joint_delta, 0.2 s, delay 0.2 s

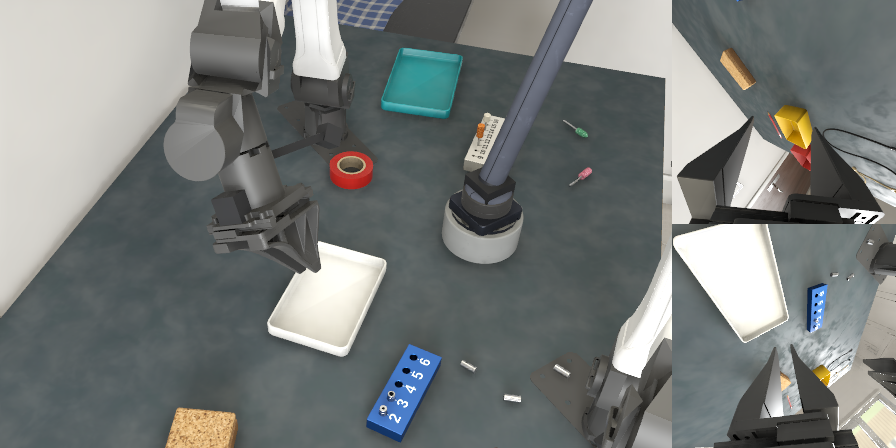R joints 45 12 99 48 67 17, 267 13 109, -3 51 -86, -53 72 45, 18. L joints -34 -9 117 55 49 -19, 324 354 129, 54 -44 -72, 1 86 -51, 75. Camera 534 513 709, -37 -62 -69, -86 52 0

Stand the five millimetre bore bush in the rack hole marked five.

R580609362551520311500
